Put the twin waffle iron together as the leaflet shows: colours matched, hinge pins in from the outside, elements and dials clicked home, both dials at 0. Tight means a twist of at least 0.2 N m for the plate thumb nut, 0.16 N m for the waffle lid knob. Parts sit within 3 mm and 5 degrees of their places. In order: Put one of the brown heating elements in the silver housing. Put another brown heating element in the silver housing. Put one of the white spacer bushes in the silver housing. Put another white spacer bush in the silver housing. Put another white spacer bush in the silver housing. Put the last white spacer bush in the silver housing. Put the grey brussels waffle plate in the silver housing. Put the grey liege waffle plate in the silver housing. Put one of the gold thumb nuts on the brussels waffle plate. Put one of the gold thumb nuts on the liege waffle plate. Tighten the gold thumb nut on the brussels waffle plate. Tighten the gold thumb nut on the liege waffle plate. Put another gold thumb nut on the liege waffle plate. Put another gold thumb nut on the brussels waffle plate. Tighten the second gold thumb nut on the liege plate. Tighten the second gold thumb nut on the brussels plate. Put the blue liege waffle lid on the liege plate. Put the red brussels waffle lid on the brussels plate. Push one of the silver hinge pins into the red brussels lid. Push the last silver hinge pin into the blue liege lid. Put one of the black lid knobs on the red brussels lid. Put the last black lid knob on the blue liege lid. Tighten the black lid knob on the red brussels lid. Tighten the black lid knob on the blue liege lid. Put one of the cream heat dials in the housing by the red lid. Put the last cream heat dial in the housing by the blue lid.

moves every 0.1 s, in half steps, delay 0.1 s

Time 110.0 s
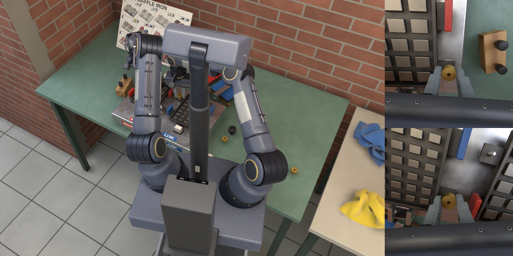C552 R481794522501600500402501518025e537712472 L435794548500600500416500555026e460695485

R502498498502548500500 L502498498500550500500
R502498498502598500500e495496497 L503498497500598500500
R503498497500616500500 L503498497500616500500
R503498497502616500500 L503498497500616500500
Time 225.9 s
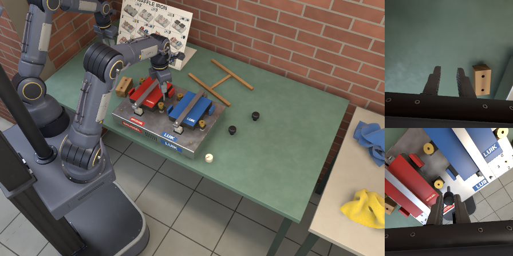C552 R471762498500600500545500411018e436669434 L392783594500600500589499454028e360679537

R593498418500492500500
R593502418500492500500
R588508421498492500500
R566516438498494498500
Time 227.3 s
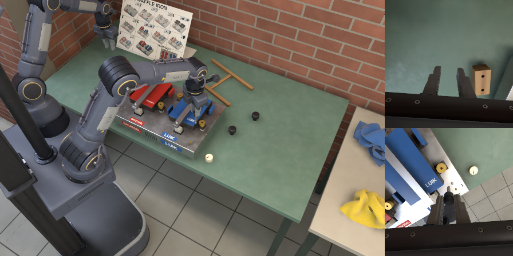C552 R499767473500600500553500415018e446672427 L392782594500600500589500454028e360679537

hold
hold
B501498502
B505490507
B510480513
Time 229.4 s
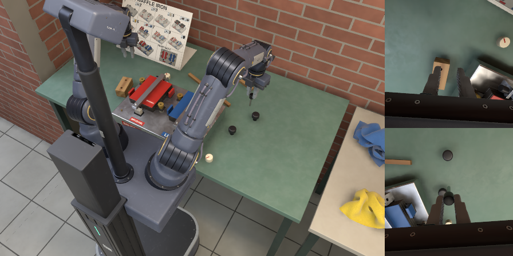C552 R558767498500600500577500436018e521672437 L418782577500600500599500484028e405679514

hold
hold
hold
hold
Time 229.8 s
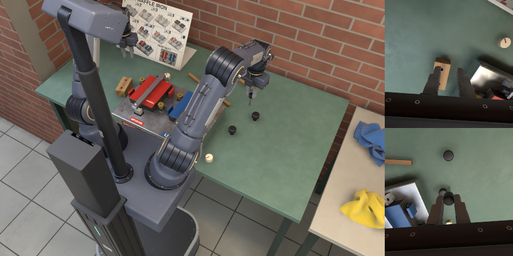C552 R557767498500600500577500436018e521672437 L417782578500600500599500484028e405679514

hold
R484512507515496515500
R468526516533492536500
R457534521546490551500
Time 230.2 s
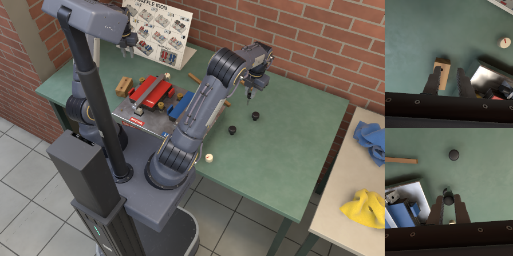C552 R554770500487599511578517439018e525673434 L417783578501600500599499484028e405679514

R449536528555486561500
R445536529557486567500
R445536529558486572500
R447534526556488571500
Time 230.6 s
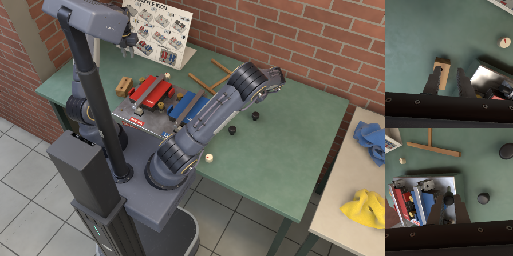C552 R542778506442570542561571465018e544686430 L417782578500600500599499484028e405679514

R448536522554488573500
R453548521550488572500
R460560516545488567500
R472560508531492547500
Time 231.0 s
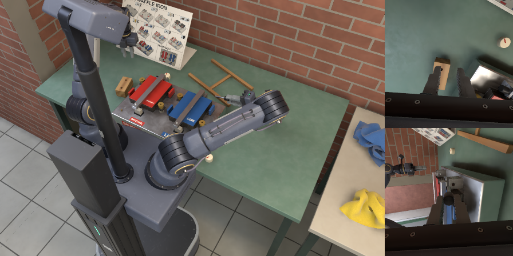C552 R532788511415514551516599500018e563721433 L417782578500600500599500484028e405679514

R483552503515496526500
R492530500506500509500
R496510499
hold
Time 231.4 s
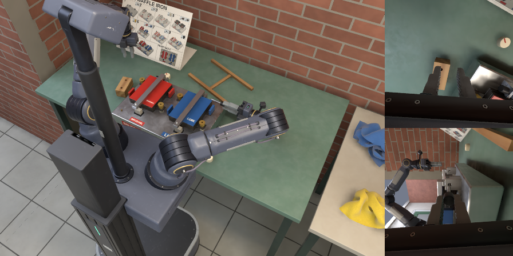C552 R530796511414500550504600508018e565735435 L417782578500600500599500484028e405679514

hold
R482500506498496500500
R465500513500494500500
R460500516500496500500
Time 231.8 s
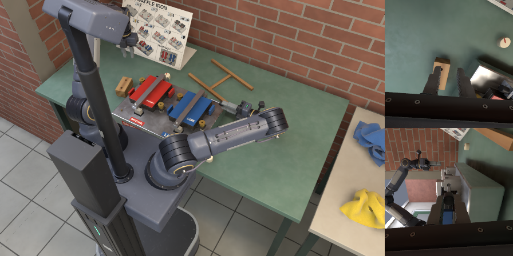C552 R527796513412500548504600508018e565735437 L417782578500600500599500484028e405679514

R468498514
R482498508
hold
hold
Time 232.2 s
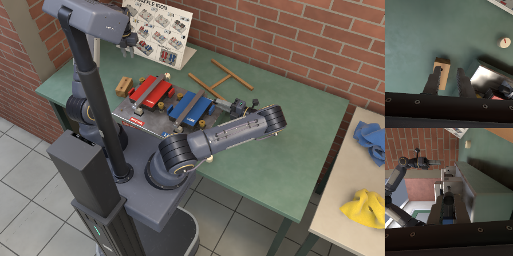C552 R523796515412500548504600507018e564735438 L417782578500600500599500484028e405679514

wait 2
R487498505
R475498513
R468498516
R468498514
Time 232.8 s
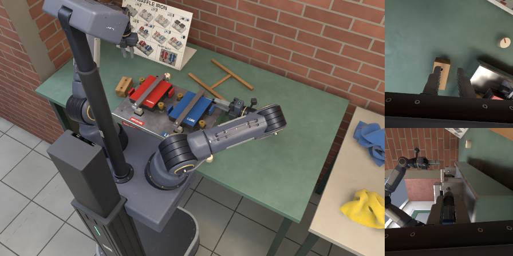C552 R519796517412500548504600507018e563735440 L417782578500600500599500484028e405679514

R470498514
R475498511
R482498506
hold
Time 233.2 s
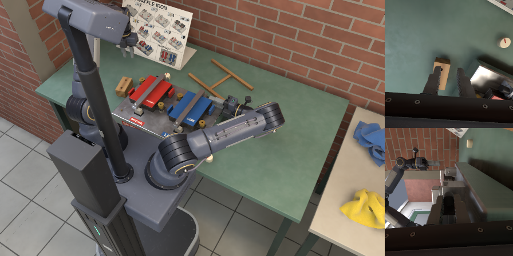C552 R514796520412500548504600507018e563735442 L417782578500600500599500484028e405679514

R498498498500498500500
hold
hold
R496498499
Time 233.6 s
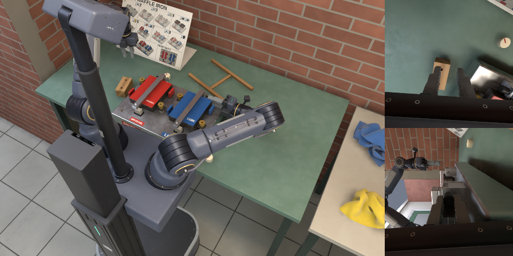C552 R513796520412500548504600507018e563735442 L417782578500600500599500484028e405679514

R494498501
hold
hold
R494498501
hold
R494498501500500500510
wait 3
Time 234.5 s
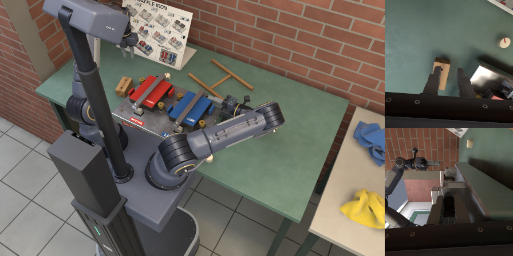C552 R513796520412500548504600507028e562735442 L417782578500600500599500484028e405679514

hold
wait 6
R500498498
hold
hold
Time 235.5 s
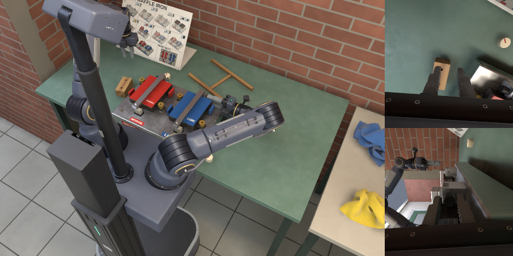C552 R513796520412500548504600507028e562735443 L417782578500600500599500484028e405679514

hold
R526498483 L523498480500494500530
R553494464498502498500 L549496461500488500500
R569472445491508484500e506432454 L578492443500484500500
R568452433482518470500e491372435 L592492432500480500500
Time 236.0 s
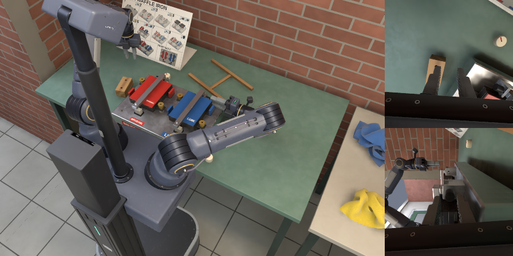C552 R520795515413502549506600506028e564729437 L424782573500600500599500490036e409677510

R573454415473526455500 L600492425500478500500
R578474402462532449500 L598494425500478498500
R581486397456534448500 L600494423500478498500
R581492397453534451500 L600494425500476500500
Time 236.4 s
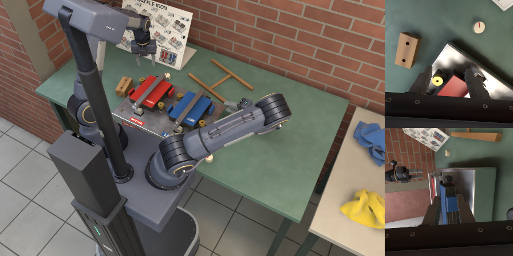C552 R537787497432542560537591479028e554695420 L446781557500600500600500506058e418673501

R584492393448534454500 L602494426500476500500
R585492389444534455500 L600494425500478500500
R583492387441534461500 L597494427500478498500
R583490387440534465500 L599492427500478498500
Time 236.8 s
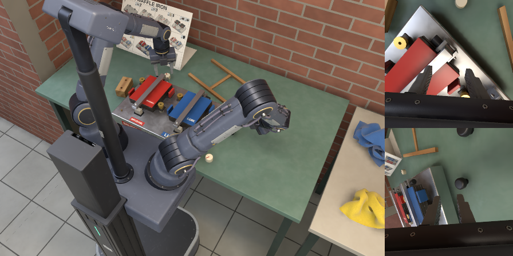C552 R555786474467581549552559438028e535676412 L468780541500600500597500523058e430673492

R584486383437534468500 L602492426498476498500
R577486388438532473500 L600494425498476500500
R565486406447528479500 L600494425500478500500
R547488432460520485500 L599494427500478498500
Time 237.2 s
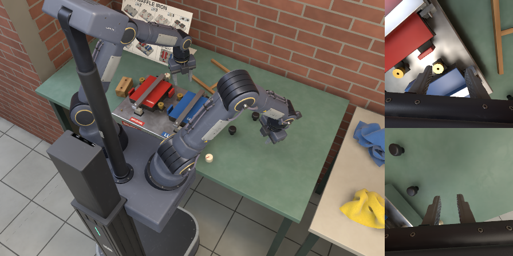C552 R573783450495599514541515410028e527670413 L490778525500600500592500540058e443676482

R522494464477510493500 L597492427500478498500
R506496489 L600492425500478498500
R498498498496500499500 L600494423500478498500
L597496427498478498500
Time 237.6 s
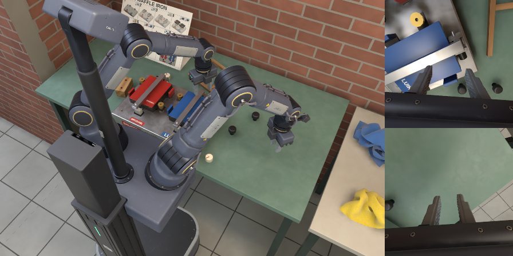C552 R577782443500600500535500406028e526670415 L512777510500600501584500554058e455683472

L600504425498476500500
L595516428500478500500
L583542436500480498500
L571568446500484498500
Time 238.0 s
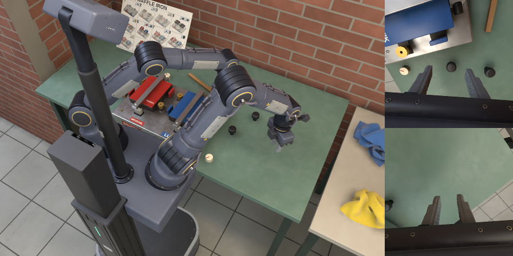C552 R577782443500600500535500406028e526670415 L534780494499600500574500567058e467696465

L542596468500490498500
L517610487
L500594500e527552500
L498568502
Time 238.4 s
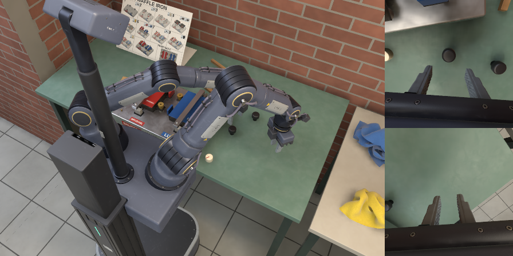C552 R577782443500600500535500406028e526670415 L542800488499600500569500572058e475710464

L498534502
L496512501
hold
L496498499
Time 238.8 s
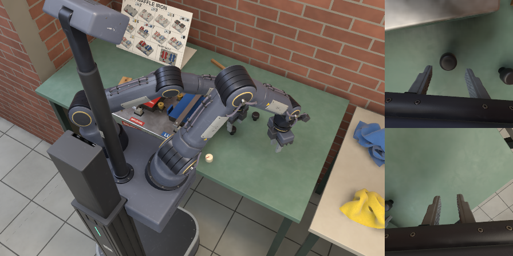C552 R577782443500600500535500406028e526670415 L542807489500600501569500572058e476713464

hold
hold
R496498501 L496496501
L493496503
hold
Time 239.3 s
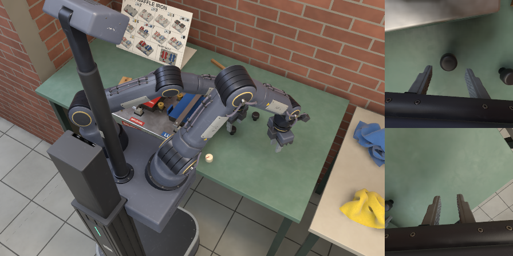C552 R577782443500600500535500406028e526670415 L542807489500600500569500572058e476712464

R496498499
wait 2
L493516503
L491534504498500500500
L491542502
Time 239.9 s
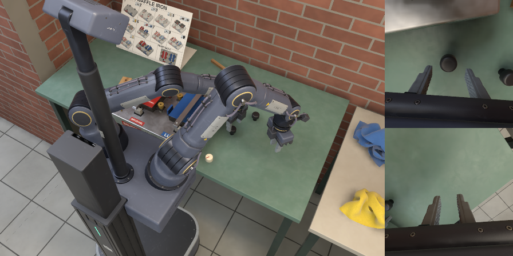C552 R577782443500600500535500406028e526670415 L541809489500600500569500572058e476714464

L496536499
L498522500
hold
hold
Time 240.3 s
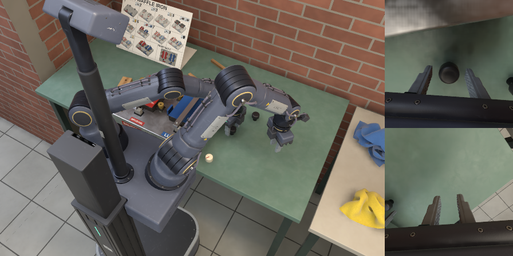C552 R577782443500600500535500406028e526670415 L541816490500600500569500572058e477717465

L496498499500500500460
L496498499500500500460
L498498500500500500460
hold
L498498500500500500460
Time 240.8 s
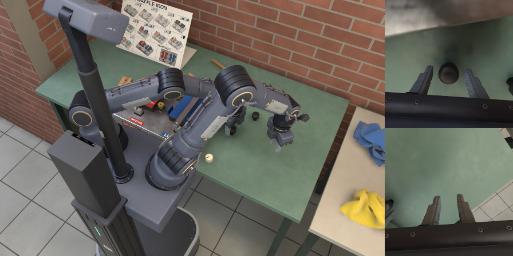C552 R577782443500600500535500406028e526670415 L541816490500600500569501572041e477717465

L496498499500500500460
hold
hold
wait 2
L498468500
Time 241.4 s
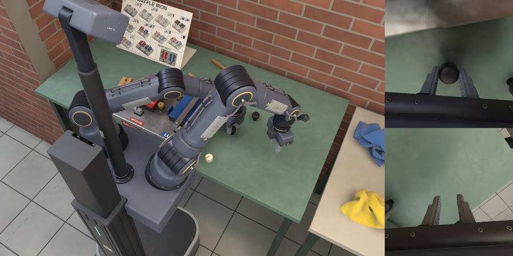C552 R577782443500600500535500406028e526670415 L540816490500600499569501572034e477717465

R497500503500498500530 L498436500
R495506523500482500500 L496404499
R492516547500464500500 L487392501500506500500
R488526573500444500500 L468386514500522500500
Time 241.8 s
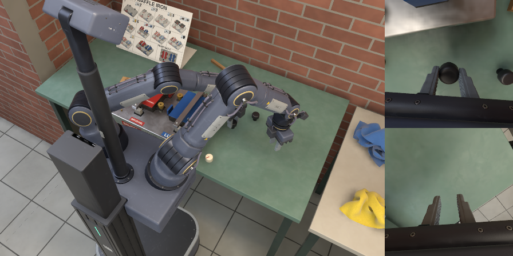C552 R576784448500600500547500412033e528671418 L540798490500600500571500571034e473706464

R489532592500430498500 L443398529502538500500
R487534601500424498500 L418418538500554500500
R486534605500420500500 L403438545500568502500
R486536603500420500500 L393456551500574502500
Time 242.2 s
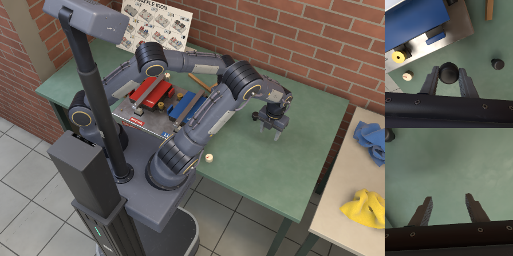C552 R574792469500600499586500450058e534678430 L524780497501600500592499540034e459687469

R488536604502420500500 L389464552502576502500
R488536606502420500500 L387468551502578502500
R488536606502420498500 L386470553500580502500
R486536603502422498500 L386474555500580502500e413460545
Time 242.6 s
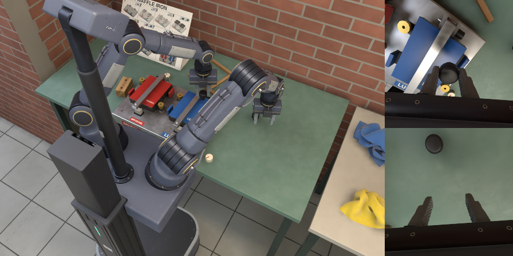C552 R572800492500600500600500507058e540689443 L501773509500600500599500483034e440673479

R486532595500428498500 L386480553500578502500
R490526574500444498500 L389494552502576502500
R493518552500460500500 L398510548502572500500
R497508526502478500500 L427528534500552500500
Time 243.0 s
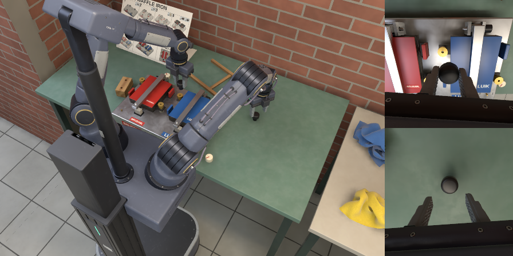C552 R570806509500600499587500549058e543700453 L478771520500600500574500433034e422668487

R498500508 L457538517500530502500
L482528506
hold
hold
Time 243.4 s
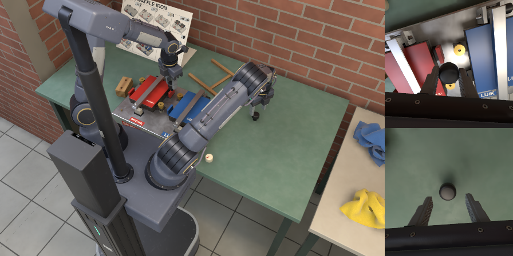C552 R570807510500600500585500552058e543701453 L473777522500600500564500424034e421669490

hold
R494516501
R492536500
R494542499
R498534500
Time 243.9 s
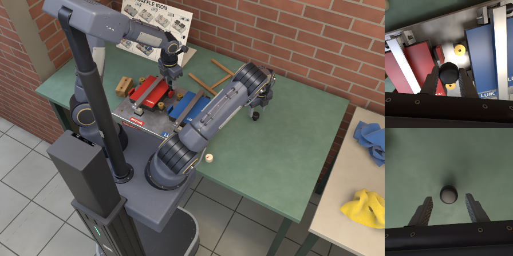C552 R569812510500600500586500552058e544704455 L473777522500600500565500424034e421669490

R498520500
hold
hold
R498498498500500500460
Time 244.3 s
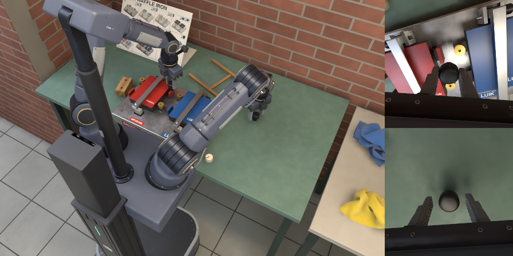C552 R569816510500600500586500552058e545706456 L473777522500600500565500424034e421669490

R498498498500500500460
R498498500500500500460
R498498500
hold
R498498498500500498460
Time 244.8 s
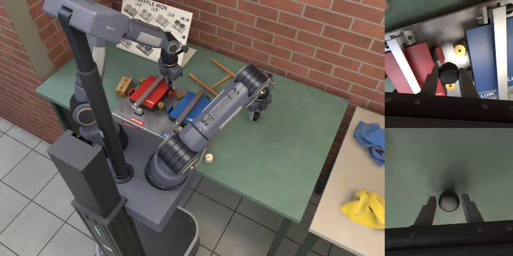C552 R569816510500600500586500552035e545706456 L473777522500600500565500424034e421669490

R498498498500500500490
R498498500500500500490
R498498500500500500490
R498498500500500500490
hold
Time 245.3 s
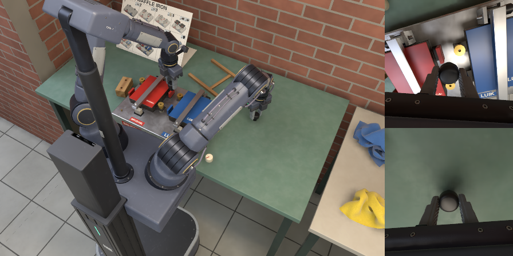C552 R569816510500600500586500552034e545706456 L473777522500600500565500424034e421669490

hold
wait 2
R485470501500516498500
R469442502500536500500
R448426505500562500500
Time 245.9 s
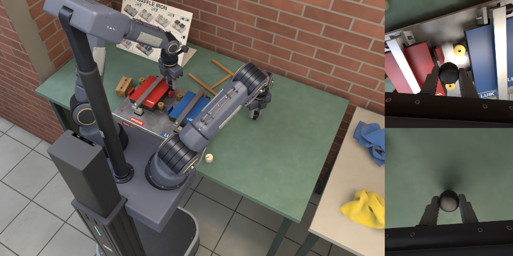C552 R566810511500600500591500540034e542701455 L473777522499600500565500424034e421669490

R430426510500584500500
R422428512500594500500
R425432508500594502500
R438444505500580502500
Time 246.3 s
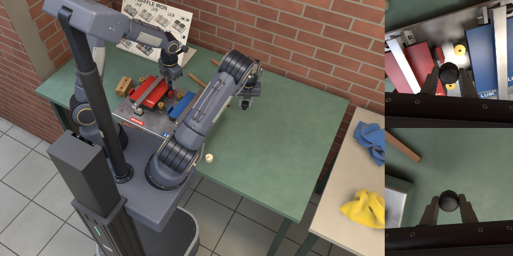C552 R551795513500600501597500475034e528687455 L472777522500600500565500424034e421669490

R454460505500558500500
R475478503500532500500
hold
hold
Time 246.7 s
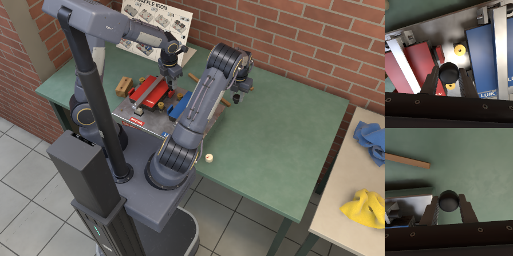C552 R545789514501600500586500450034e522683455 L472777523500600500565500424034e421669490

hold
hold
hold
B497502496
B488508485
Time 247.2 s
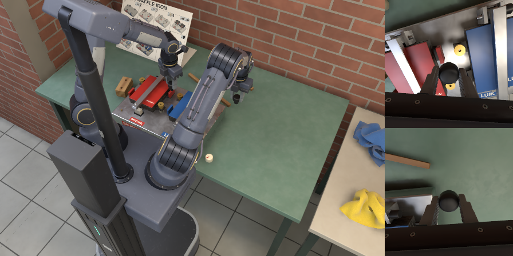C552 R545790513500600500586500450034e522683454 L473777522500600500564500423034e421669490

B475516470
B464524457
B456530446
B453531443
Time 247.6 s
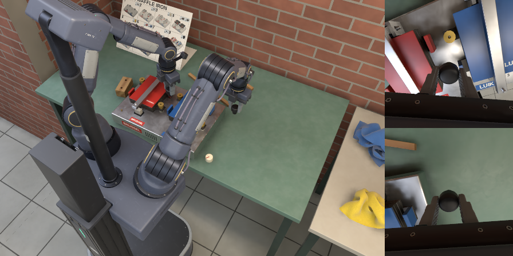C552 R540789491500600501580500440034e510683436 L469777509500600500555500416034e413668484

B453532442
B459528449
B467522459
B478514473
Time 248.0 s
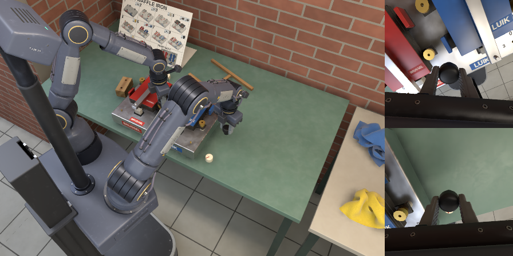C552 R529789466501600500570500428034e492683416 L462777494500600500541500409034e404669477

B489507487
hold
hold
hold
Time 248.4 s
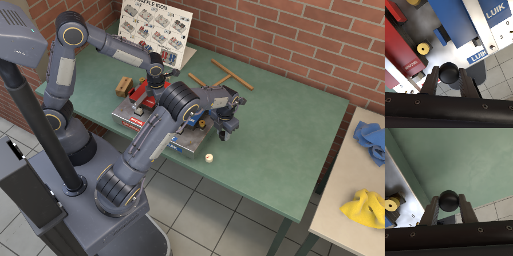C552 R528790462500600500568500427034e489683413 L462777492499600500539500408034e403669477

R497496497500500500500
R496496499
hold
hold
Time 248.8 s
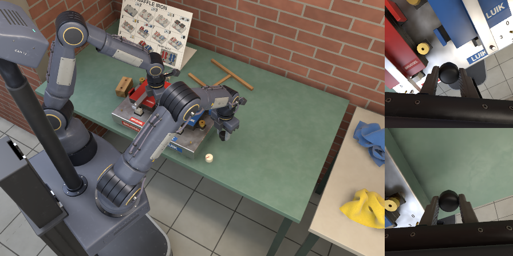C552 R528790462500600500568500427034e489683413 L461777492500600500539500408034e402669476

hold
hold
R487494501500476500500 L492496500500476500500
R477488503500450500500 L483494503500450500500
R466484505500430500500 L476492505500430500500
